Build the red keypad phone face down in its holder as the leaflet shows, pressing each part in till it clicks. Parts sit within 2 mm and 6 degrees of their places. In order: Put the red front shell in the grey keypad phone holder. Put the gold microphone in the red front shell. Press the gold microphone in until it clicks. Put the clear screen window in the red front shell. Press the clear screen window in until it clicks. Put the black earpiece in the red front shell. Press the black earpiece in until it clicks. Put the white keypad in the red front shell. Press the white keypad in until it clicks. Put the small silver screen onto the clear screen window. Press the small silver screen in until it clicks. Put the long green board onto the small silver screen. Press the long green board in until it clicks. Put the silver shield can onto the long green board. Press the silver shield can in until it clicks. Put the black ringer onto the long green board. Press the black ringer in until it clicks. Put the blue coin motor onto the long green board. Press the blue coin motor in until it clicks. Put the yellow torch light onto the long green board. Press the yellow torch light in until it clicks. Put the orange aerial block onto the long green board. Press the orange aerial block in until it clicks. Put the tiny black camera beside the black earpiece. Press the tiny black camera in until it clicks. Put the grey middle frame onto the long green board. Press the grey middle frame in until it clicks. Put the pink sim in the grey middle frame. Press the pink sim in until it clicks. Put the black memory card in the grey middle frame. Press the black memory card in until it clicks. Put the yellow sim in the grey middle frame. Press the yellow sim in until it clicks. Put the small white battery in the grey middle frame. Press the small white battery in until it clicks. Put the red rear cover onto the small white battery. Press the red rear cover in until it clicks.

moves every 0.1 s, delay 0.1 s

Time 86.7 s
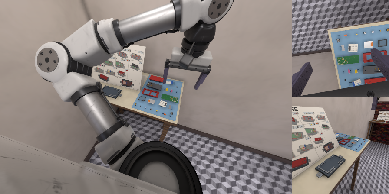C549 R532566323499600499404499526110e448535308

hold
R500496500
R500491500
R499488501500499500500
R498488503500497500500
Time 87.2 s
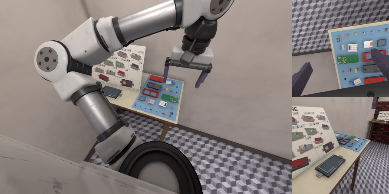C549 R532564323499600499404499526110e449534308

R496495508500493500500
R494506513500489500460
R491518518500485500460
R489525521500482500466
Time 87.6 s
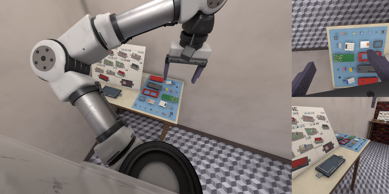C549 R531564327499600499401499515089e448533307

R488528522500480500500e488505492
R487529523501480500500
R487529523501480500500
R487529523500480500500
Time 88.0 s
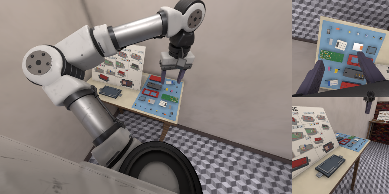C549 R526575336499600499401499488062e444535304

R488529523500480500500e493514502
R488529523501480500500e493522507
R488529523501480500500e493521506
R487529523501480500500
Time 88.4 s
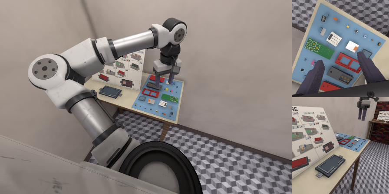C549 R521587345499600499408499460062e442541305

R487529523500480499500
R488529523500479499500
R488529523500479500500
R488529522501480500500
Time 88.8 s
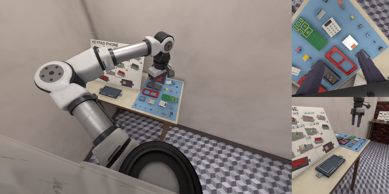C549 R516599354500600499423500436062e440546306

R488528523501480500500
R487528523501480500500
R488528523500481500500
R489528521500482500500
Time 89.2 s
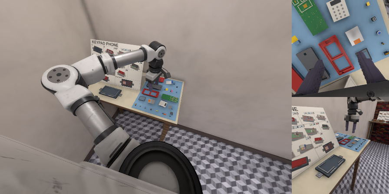C549 R511611363500600500444500417062e440550308

R490526519501484500500
R492524515501486500500
R494520510501491499500
R497516505500496500500
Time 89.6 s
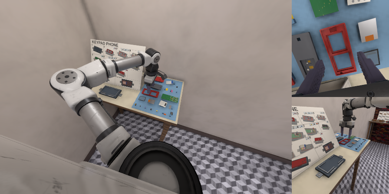C549 R507621370500600500464500407062e440555310

R499509502500499500500
R501504500
hold
hold
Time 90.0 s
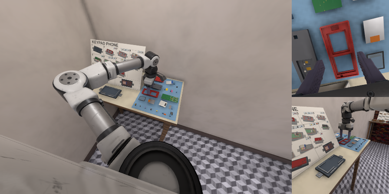C549 R507624371500600500465500406062e440557311

hold
R501503499
R502507498499499501500
R502512497
R502513498
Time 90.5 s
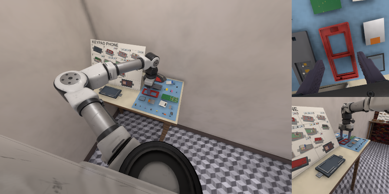C549 R507626371499600499466499406062e440557311

R501511499
R500507500
hold
hold
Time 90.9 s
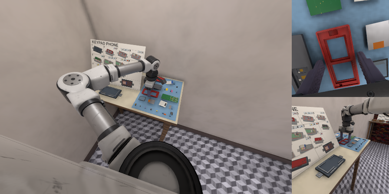C549 R507630370499600499466499406062e440559312

hold
R500500500500500500487
hold
hold
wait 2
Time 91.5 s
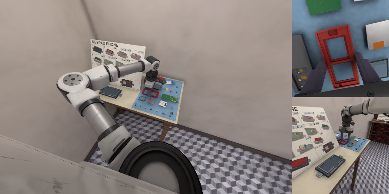C549 R507630370499600499466499406054e440559312

hold
R500500500500500500495
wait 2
R500495500
R500489499
R497481496
R493478492
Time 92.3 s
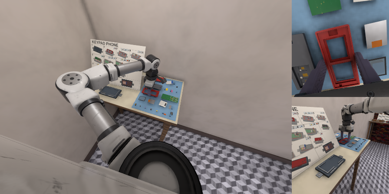C549 R507627370499600499466499406054e440558312

R486483488
R479491486
R468497490
R459499496
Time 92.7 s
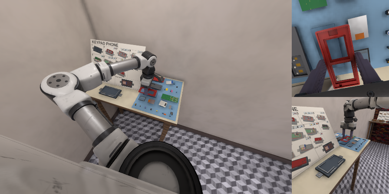C549 R501622365499600499466499406054e436555306

R450500501
R446500505
R444499507500500501500
R444499509
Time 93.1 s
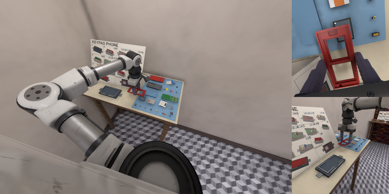C549 R481621366500600499466499406054e428556295

R444500510
R444500510
R444499510
R445499511
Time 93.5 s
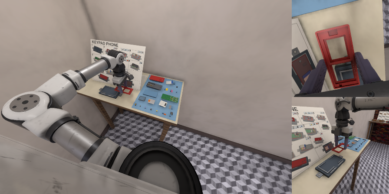C549 R458621370500600499466499406054e424558288

R448500510
R453502509
R463506507
R473512505
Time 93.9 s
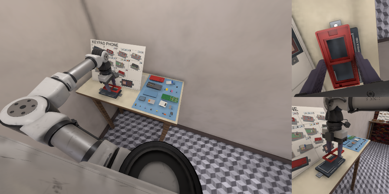C549 R438621374500600499466499406054e423560286

R486513503
R495511502
R500506501
hold
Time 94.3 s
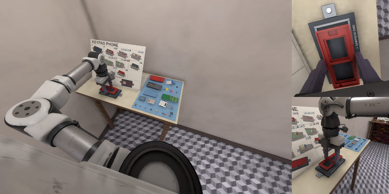C549 R433626375499600499466499406054e422562286

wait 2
R501501499
R502503499
R502505499
R501507500
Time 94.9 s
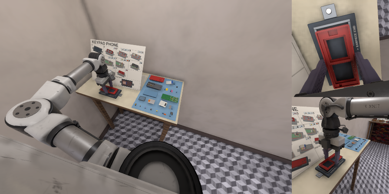C549 R433627375499600499466499406054e422563286

R500507500
R500506500
R500504500
R500503500
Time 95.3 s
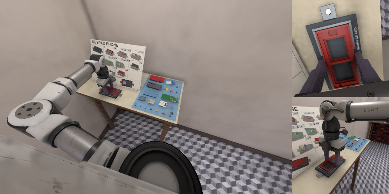C549 R433630375499600499466499406054e422564286

hold
hold
R500501500500500500510
R500501500500500500507
hold
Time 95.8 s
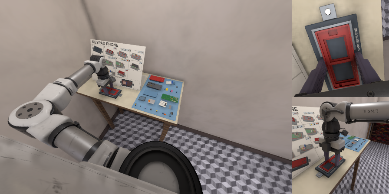C549 R433630375500600499466499406054e422565286

hold
hold
hold
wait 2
R500494500
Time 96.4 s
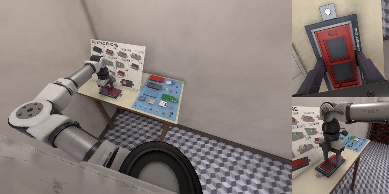C549 R433630375500600499466499406061e422565286

R501488500
R506481497
R513479492
R526483484
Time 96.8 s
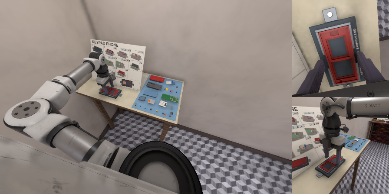C549 R435625374500600499466499406061e422563285

R538490478500500500460
R546496474500500500460
R548499472499500500460
R549500471499500500461
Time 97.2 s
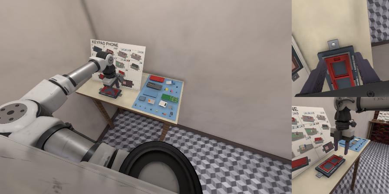C549 R450621365499600499466499406045e421558281

R550500471
R550500471500500499500
R549500472
R547500473
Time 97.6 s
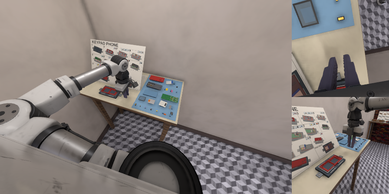C549 R470621353499600499466499406013e421555279

R544501474
R537504478
R528507484
R516509491
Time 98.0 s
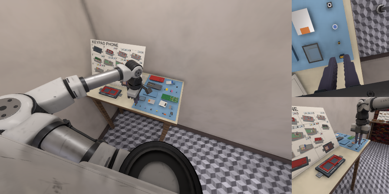C549 R486622344499600499466499406013e422553281

R507509496
R502506499
hold
hold
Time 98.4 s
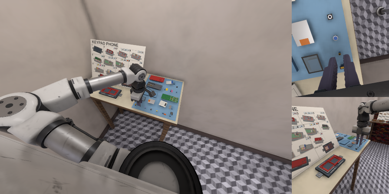C549 R489625342499600499466499406013e423554283

hold
R500504500
R500508500
R500512500
R500513500
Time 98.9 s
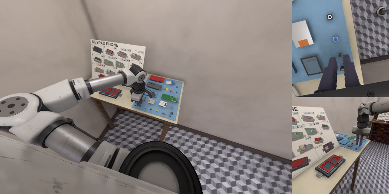C549 R489627342499600499466499406013e423554283

R500510500
R500506500
R499503501
hold
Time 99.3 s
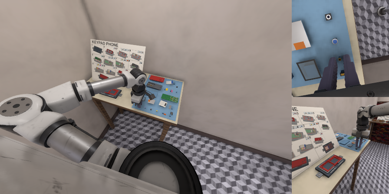C549 R489631342499600499466499406013e423556284

R500500500
hold
R500500500500500500493
hold
R500500500
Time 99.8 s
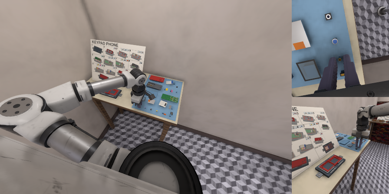C549 R489631342499600499466499406013e423556284

hold
hold
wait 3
R500495500
R499490500
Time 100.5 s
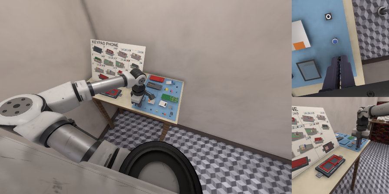C549 R489631342499600499466499406004e423556284

R495482503
R489479506
R478481513
R466488520
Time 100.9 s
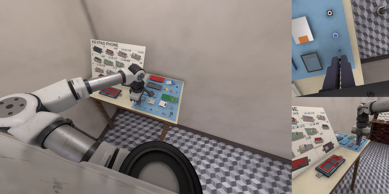C549 R487624343499600499466499406004e423554282

R457494525
R455498527
R454500527
R453501527
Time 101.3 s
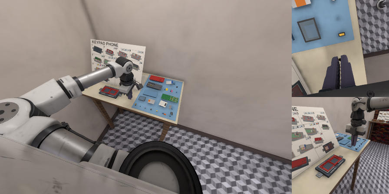C549 R472621352500600499466499406004e421555279

R453500527
R454500528
R454500528
R453501527
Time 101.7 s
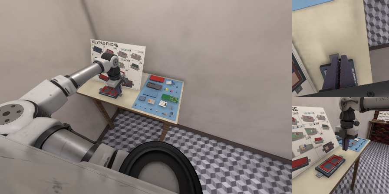C549 R453621364500600499466499406004e421557280

R454500527
R454500527
R457501526
R462503523
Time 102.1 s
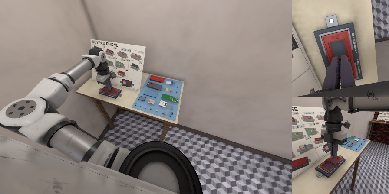C549 R434621374500600498466499406004e423560286

R472509518
R481514512
R491515506
R497510503
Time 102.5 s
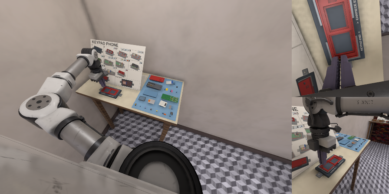C549 R422625382500600498466499406004e425564292

R500505501
hold
hold
hold
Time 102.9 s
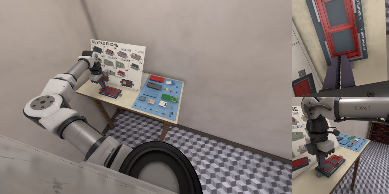C549 R421628382500600499466499406004e425565293

R500501500
R500503500
R500504500
R500503500
hold
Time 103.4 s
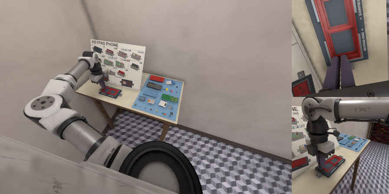C549 R421629382500600499466499406004e425566293

hold
hold
R500500500500500500508
hold
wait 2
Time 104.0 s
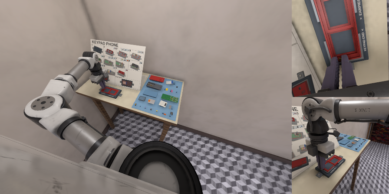C549 R421629382500600499466499406012e425566293

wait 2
R500499500
R500496500
R501495499
R504497498
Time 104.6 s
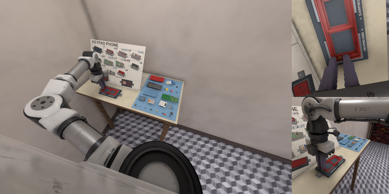C549 R421628382500600499466499406012e425566293

R506500497
R506500497
hold
R502499499
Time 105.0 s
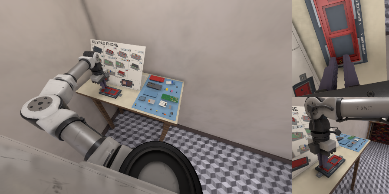C549 R423627381500600499466499406012e425565292

hold
R500500500500500500488
hold
hold
